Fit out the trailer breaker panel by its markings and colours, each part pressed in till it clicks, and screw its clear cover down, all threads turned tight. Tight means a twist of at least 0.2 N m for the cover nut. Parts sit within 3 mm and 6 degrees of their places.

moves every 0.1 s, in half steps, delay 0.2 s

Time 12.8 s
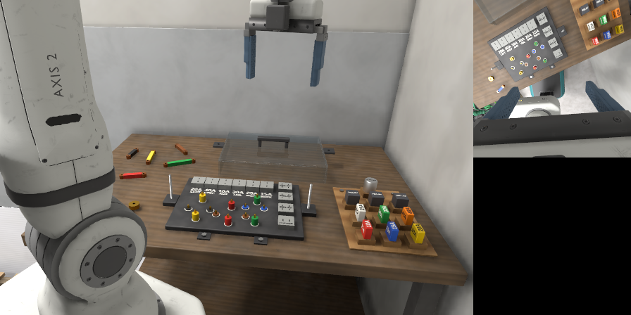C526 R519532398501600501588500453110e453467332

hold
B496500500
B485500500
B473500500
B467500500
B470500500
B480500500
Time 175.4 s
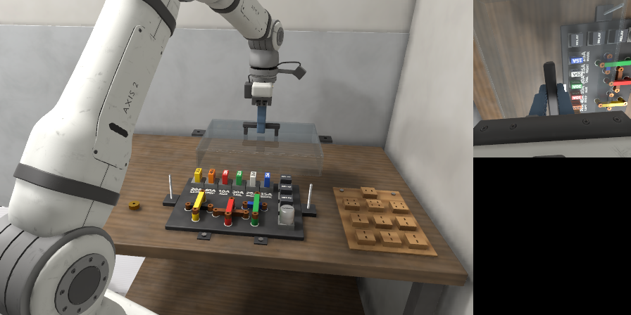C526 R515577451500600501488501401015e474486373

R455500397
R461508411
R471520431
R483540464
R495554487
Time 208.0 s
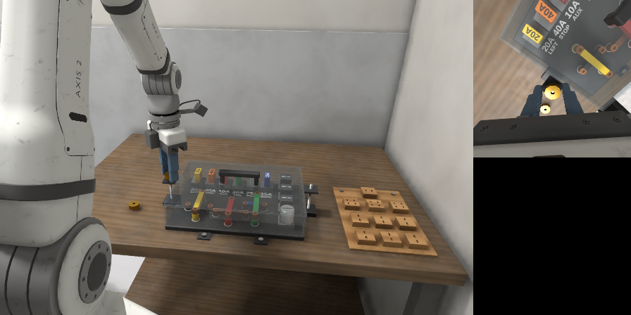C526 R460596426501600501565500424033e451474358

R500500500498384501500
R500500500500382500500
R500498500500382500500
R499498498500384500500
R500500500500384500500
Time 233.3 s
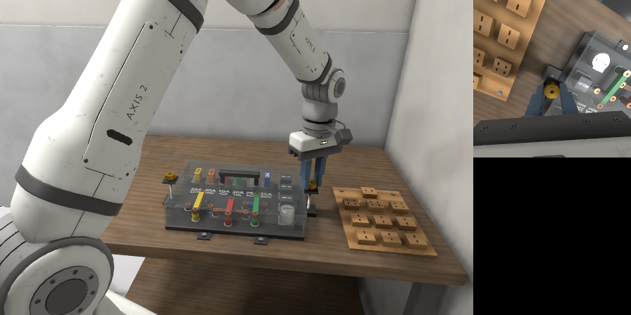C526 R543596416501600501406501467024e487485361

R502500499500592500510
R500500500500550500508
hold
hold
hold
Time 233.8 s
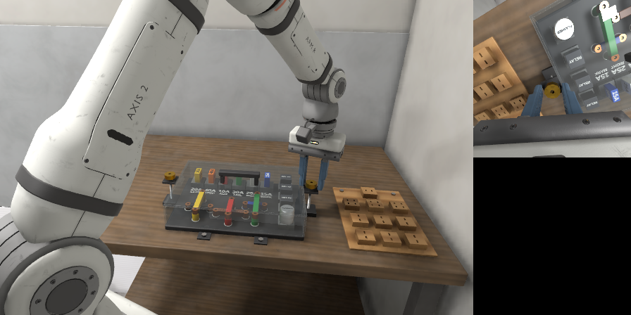C526 R543596416500600501411500547033e488486361

hold
R500500500500454500500
R500500500500410500500
R500500500500386500500
R500498500500384500500
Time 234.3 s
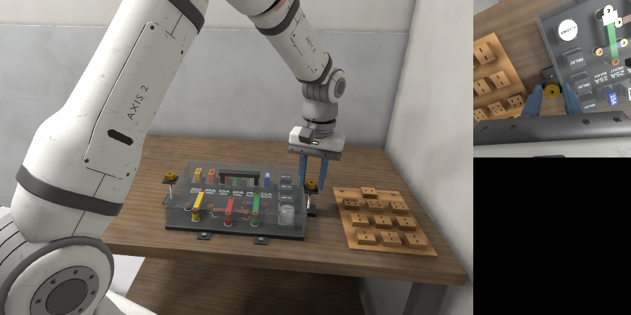C526 R543596416500600501408500539032e488486361

R500498500500382500500
R500500500501382502500
R500500500501384502500
R502500499500384500500
R500498500500384500500
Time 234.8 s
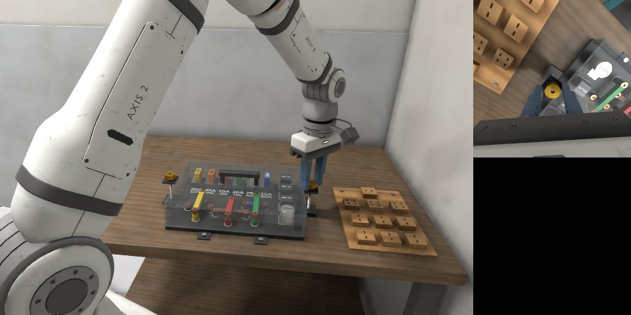C526 R543596416500600501424501435032e488486361

R499500498500382500500
R500500500500384500500
R500500500500384500500
R500500500500384500500
R499500498500382500500
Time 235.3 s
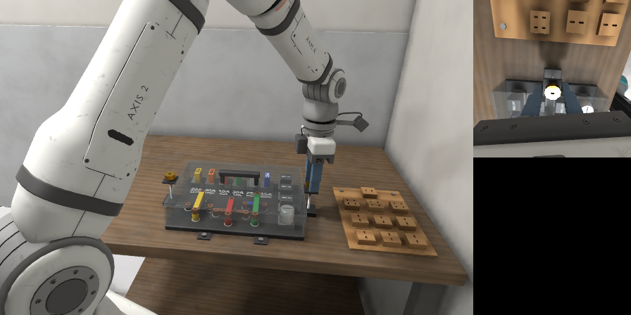C526 R543596416500600501514501401032e488486361

R499500498500382500500
R500498500500384500500
R500500500500384500500
R500500500500384500500
R500500500500382500500
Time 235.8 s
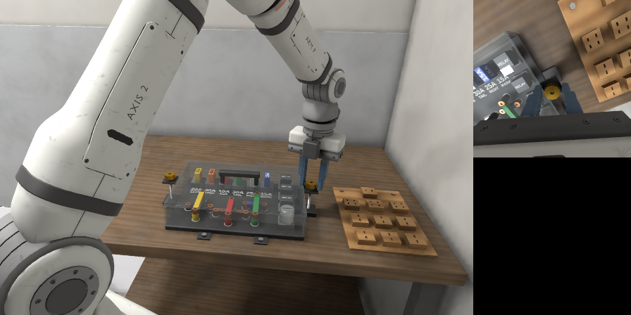C526 R543596416500600501591500459032e488486361

R500498500500382500500
R500500500500384500500
R500500500500384500500
R500500500500384500500
R500498500500382500500
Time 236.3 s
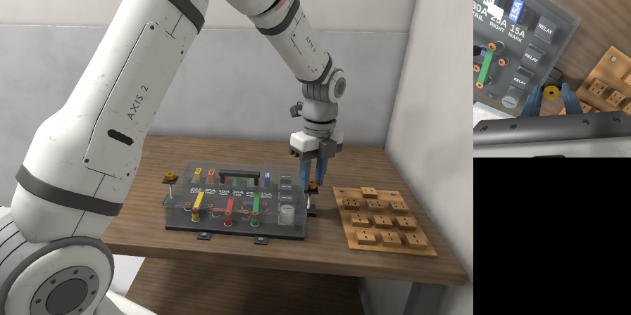C526 R543596416500600501583499556032e488486361

R500498500500382500500
R500500500500384500500
R500500500500384500500
R499500498501390502500
R499498498501428502500
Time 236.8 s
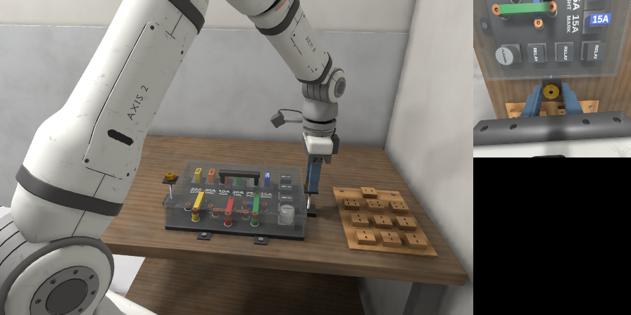C526 R543596416501600500497500600032e488486361

R500500500500470500500
hold
R500500500
hold
hold
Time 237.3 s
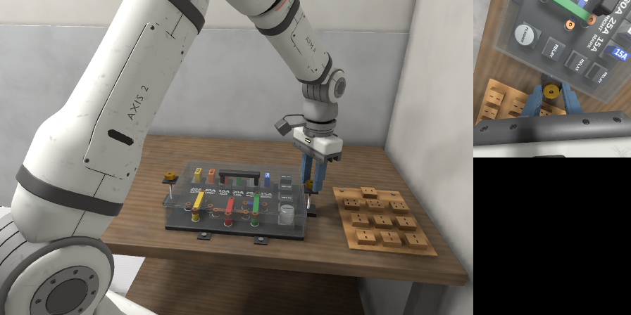C526 R543596416500600500456500590032e488486361

R500500500500500500483
hold
hold
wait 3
R498500501500508500500
R498500501500546500500
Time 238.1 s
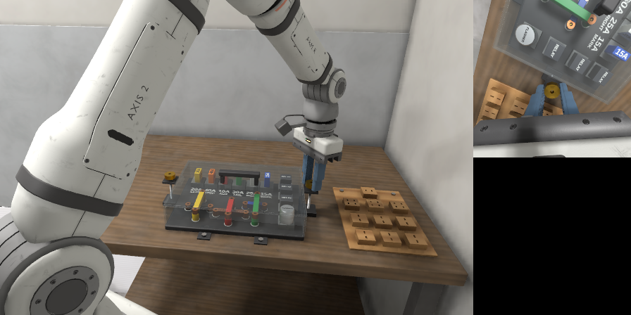C526 R543596416500600500456500590024e488486361

R498500501500586500500
R498500501500612500500
R498500501500618500500
R499500503500618500500
R499500503500618500500
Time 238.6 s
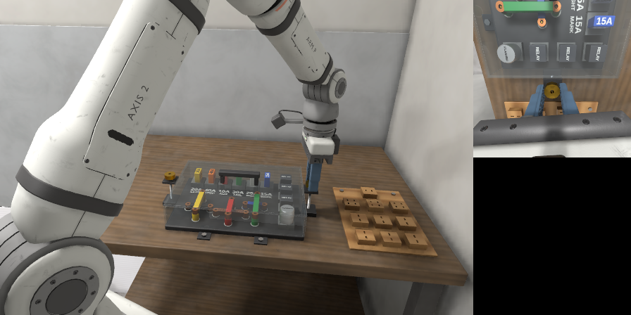C526 R543596415500600500513500599024e488486361

R499500503500618500500
R499500503500618500500
R500500504500618500500
R500500504500618500500
R500500504500618500500
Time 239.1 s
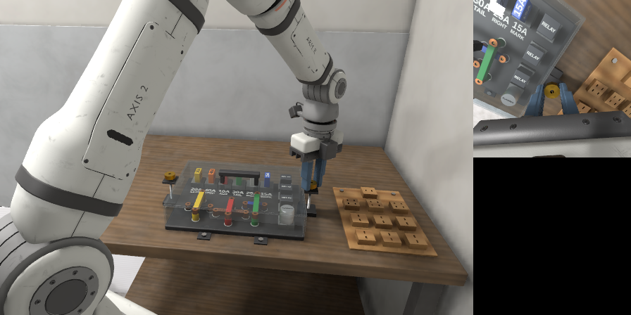C526 R543596415500600501591499542024e488485361

R500500504500620500500
R500500504500620500500
R502500503500618500500
R502500503500618500500
R502500503500618500500
